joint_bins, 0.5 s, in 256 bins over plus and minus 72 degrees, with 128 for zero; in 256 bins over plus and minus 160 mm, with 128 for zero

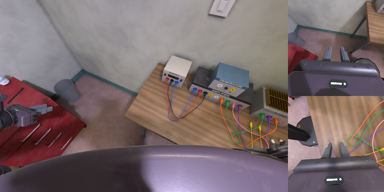R joints -14 117 -88 106 36 30 53, 145 -510 879, 33 37 -87, 75 -66 0, 27. L joints 43 119 -85 119 -4 19 75, 384 454 986, 65 -31 -70, -43 -90 1, 27. Torso joints 781. Base. Camera 121 -4 1478, 53 -3 -85, -6 -100 0

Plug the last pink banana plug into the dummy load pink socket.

120 116 136 117 119 133 104 62 128 128 128 128 128 128 128 62 128 128 128 128
